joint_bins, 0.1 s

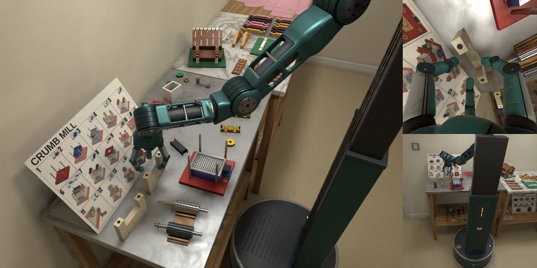R joints -47 41 55 -38 -96 -85, 479 342 956, 3 8 -100, -64 77 5, 50, tips 0 -34 153, 29 17 153, -29 17 153. Torso joints 797. Base. Camera 32 837 1700, 33 -64 -69, -89 -46 0

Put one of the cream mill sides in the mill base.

128 129 120 128 133 132 87 128 128 128 128 128 128 128 128 128 128 128 128 128
